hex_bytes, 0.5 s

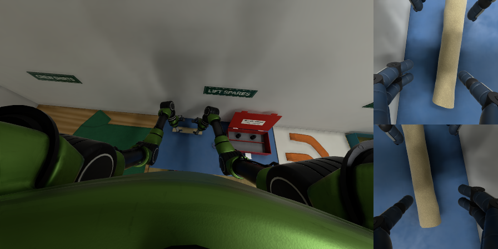R 70 927 370, -34 91 24, 21 -18 96, 72, tips 0 -45 146, 12 43 146, -12 44 147. L -43 926 386, 40 91 14, -7 18 -98, 72, tips 0 45 146, 12 -43 147, -12 -43 146. Base. Camera 1014, 0 92 39, 100 0 0

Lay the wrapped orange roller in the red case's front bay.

7F77BC81B9557E17F46E18008008008008008008008008007F983282A6AF7EB8066E3800800800800800800800800800800800800
